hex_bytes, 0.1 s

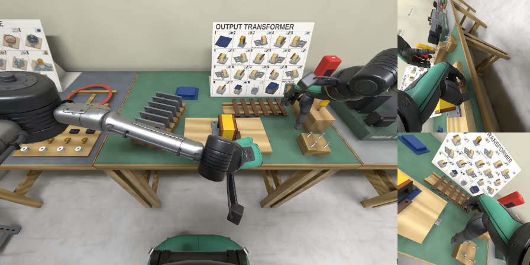R 295 325 347, 0 100 1, -2 -1 100, 90, tips 15 -6 125, 21 99 125, 4 99 126, -12 100 122, -27 97 106. L 120 406 218, -8 90 42, -98 1 -20, 15, tips 15 -26 124, 15 -68 126, 6 -44 74, -10 -40 66, -22 -39 59. Base. Head 0 42. Camera 447, 0 77 63, 100 0 0

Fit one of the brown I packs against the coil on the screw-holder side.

8008008008008008000E38008008008008008008008008008008008008008008007E87F480B800800800D96800800800800800800800800800800800800800800800800800800800800
